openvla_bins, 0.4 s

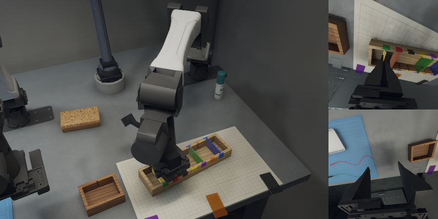R -295 149 650, 4 74 68, 90 -32 30, 75. L -17 150 776, 9 83 55, 85 -35 40, 1. Camera 656, 0 -75 -66

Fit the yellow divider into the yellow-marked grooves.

128 128 128 128 128 128 255 129 103 110 113 126 131 0
